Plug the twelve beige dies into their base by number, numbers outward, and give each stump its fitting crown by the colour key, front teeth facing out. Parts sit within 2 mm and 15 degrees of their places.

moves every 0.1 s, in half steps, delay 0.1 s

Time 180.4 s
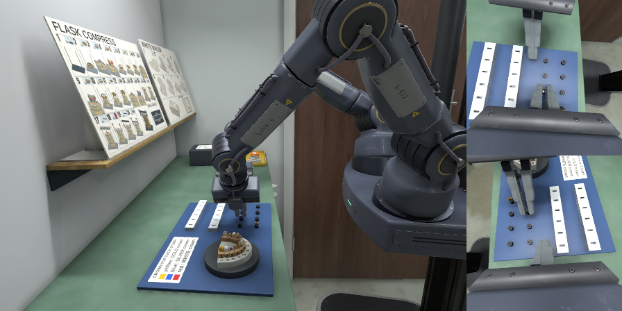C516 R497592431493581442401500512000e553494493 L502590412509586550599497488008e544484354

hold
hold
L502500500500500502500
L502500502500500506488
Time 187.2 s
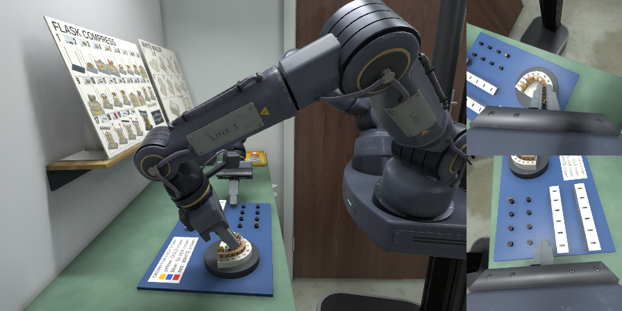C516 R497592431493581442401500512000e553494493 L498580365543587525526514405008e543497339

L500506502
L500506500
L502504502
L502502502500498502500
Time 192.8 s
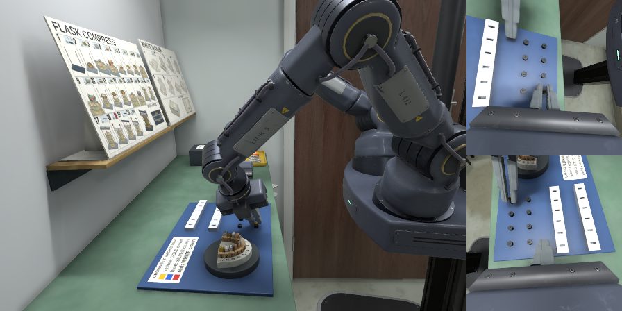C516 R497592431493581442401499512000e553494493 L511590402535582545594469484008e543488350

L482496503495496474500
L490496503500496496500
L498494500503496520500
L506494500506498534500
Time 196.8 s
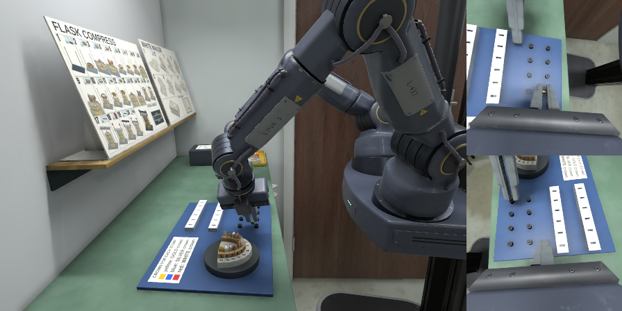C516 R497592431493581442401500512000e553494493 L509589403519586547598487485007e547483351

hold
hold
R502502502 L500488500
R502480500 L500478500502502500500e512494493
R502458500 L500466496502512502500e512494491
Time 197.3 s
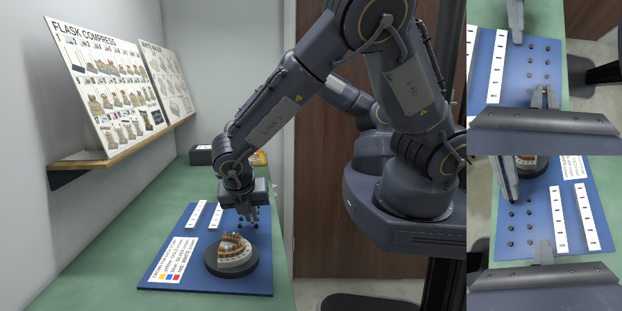C516 R497592431493582443401501512000e553494493 L509588403519586548598486485007e548483351

R504442500 L499460488502526504500
R504438502 L493460478502546504500
R504440504500500500540 L488464469504564502500
R507442512502496500540 L486470461504582502500
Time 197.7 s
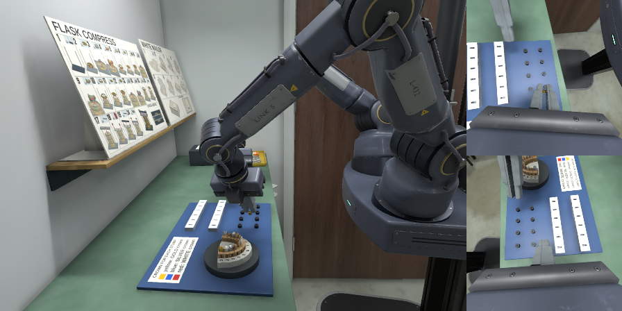C516 R497581430493582443401500512000e557487492 L508580399529585543591489461007e549482350

R513446523504490500540 L484476457502590502500
R524442543506484500540 L481482455502592500500
R534436562510478499540 L481486453502592500500
R540434576512472499540 L481492451502594500500
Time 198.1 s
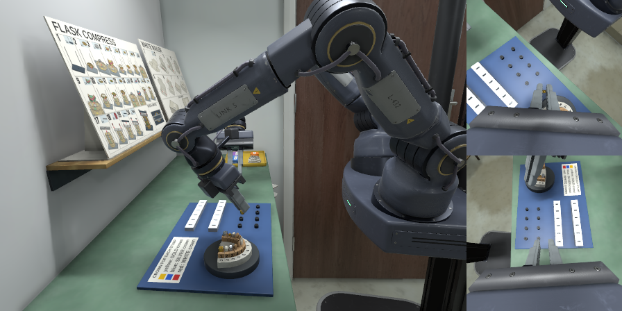C516 R500569437498584446400500504023e564481493 L503575390549585520550491414007e541488352

R545432586514468501540 L479494451502594500500e467530524
R547438589514468501540 L480500457500586500500e475524519
R549442589514468501540 L482506463500574500500
R549448589514468503536 L486514473498554500500
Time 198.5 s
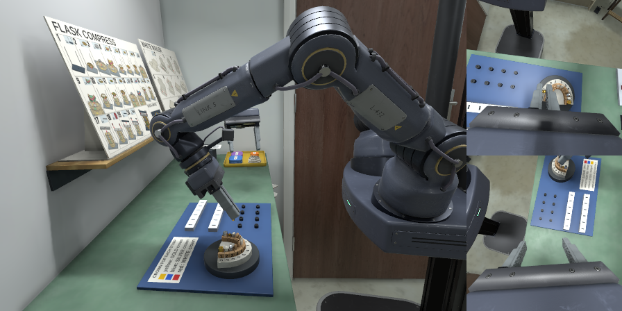C516 R509555454508589455402500482081e573474499 L499574380552585488488493401007e535494357

R547454589514468503500 L493520482498534500500
R543466580512470503500 L500520492500516502500
R538476570510474503500 L502518498
R529488548508482502500
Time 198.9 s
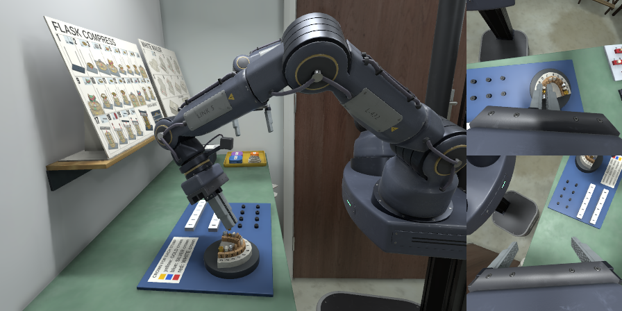C516 R518547472514593465408499461110e583469504 L497578377548585476467492406007e533495359

R518494531506488502500
R509498514
hold
hold
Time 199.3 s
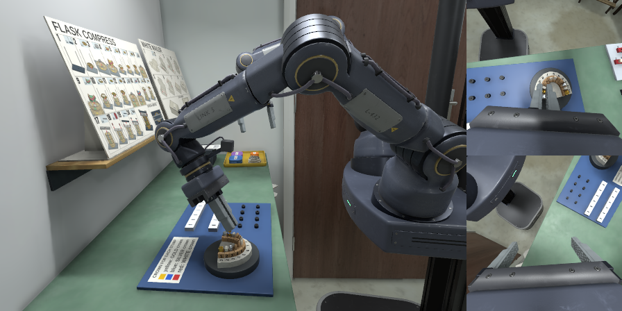C516 R521545477515594470411500455110e587467506 L497579377548585476467492406007e533496359

hold
L502502500
L500504500
L502506500
L502504500
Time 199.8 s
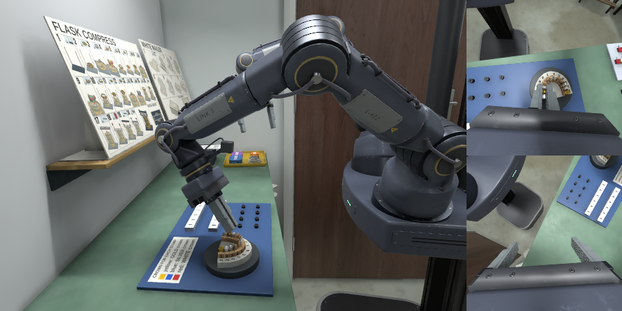C516 R521546477515594470411500455110e587467506 L497580377548585476467492406007e533496359

L502504500
L500504500
L502502500
L504502502
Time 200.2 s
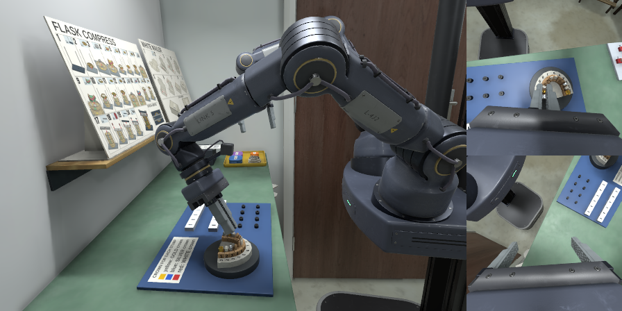C516 R521546477515594470411500455110e587467506 L497581376548585476467492406007e532497359

L504504502
L502506500
hold
hold
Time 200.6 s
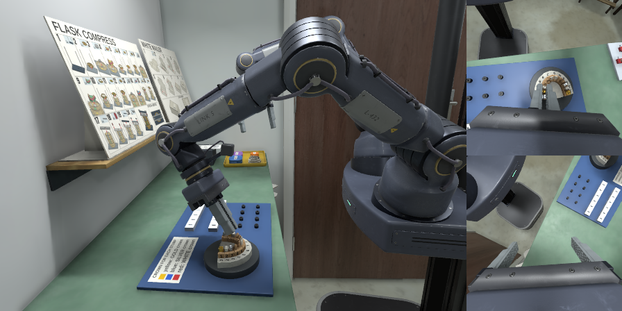C516 R521546477515594470411500455110e587467506 L497581376548585476467492406007e532497359

L502502500500500500510
L502498500500500500506
hold
hold
hold
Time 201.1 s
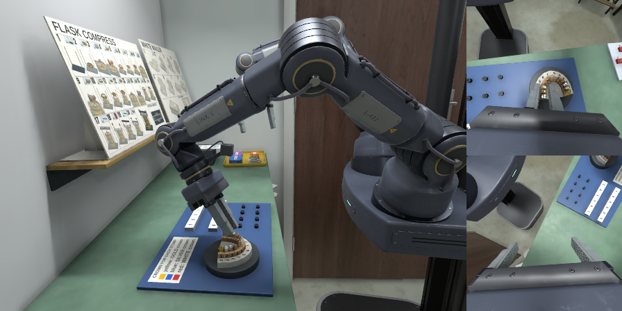C516 R521546477515594470411500455110e586468506 L497581376548584476467492406017e532497359

hold
hold
hold
L502492500510500501500
L502482500518500501500
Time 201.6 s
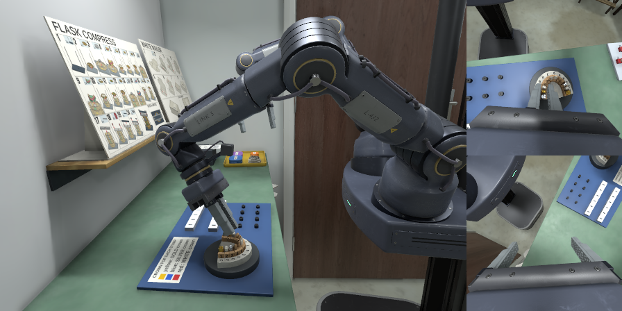C516 R521546477515594470411500455110e587468506 L497581377548585477467493406013e532497359

L502466500514500501500
L500452500506500502540
L494438496500500500540
L487428491500500500540
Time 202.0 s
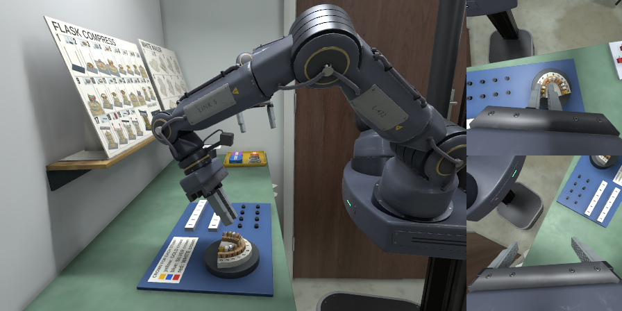C516 R521546477515594470411500455110e587467506 L497574376547587484467500406013e535494356

L481428485500500500540
L479436483500500500540
L481452485498500500540
L485468489498500500540e492508502
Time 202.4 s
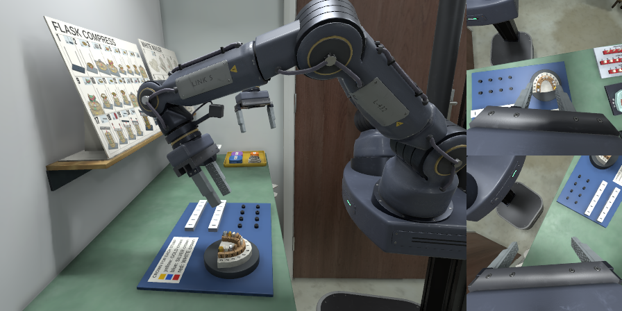C516 R521546477515594470411500455110e587468506 L493560373547587484467500406053e537490357

L494484494500500500540
L500494498500500500535
hold
hold
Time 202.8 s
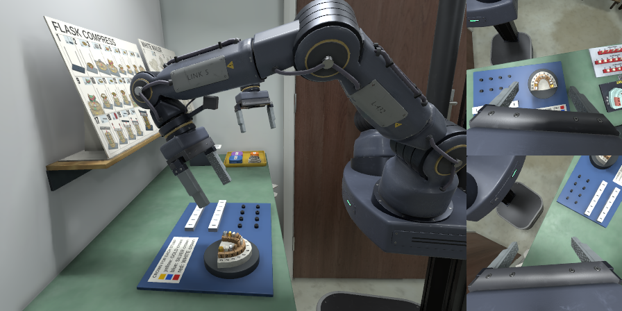C516 R521546477515594470411500455110e586467506 L491557372547587484467500406110e537491357

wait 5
L504500502
hold
hold
hold
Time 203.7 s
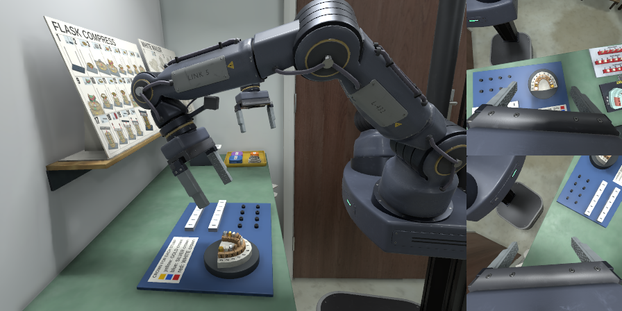C516 R521546477515594470411500455110e586467506 L491557372547587483467500406110e537491357

hold
L502498500
hold
hold
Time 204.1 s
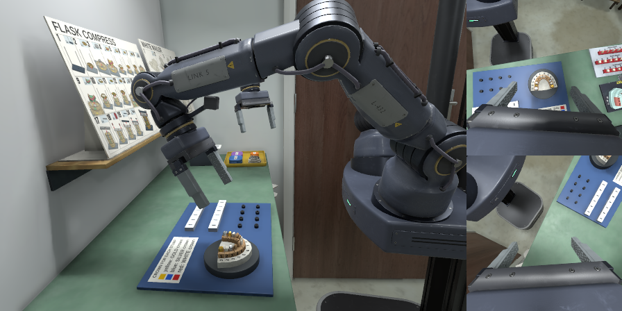C516 R521546477515594470411500455110e586467506 L491557372547587483467500406110e537491357

hold
hold
hold
hold
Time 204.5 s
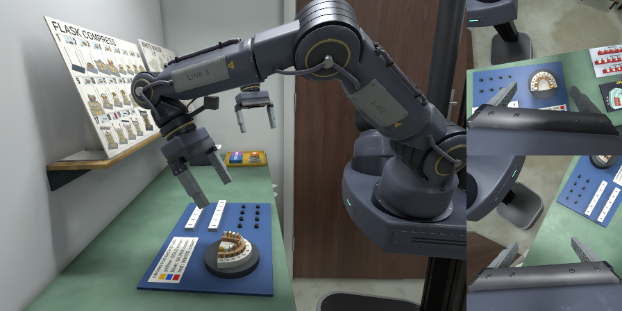C516 R521546477515594470411500455110e586467506 L491557372547587483467500406110e537491357

done
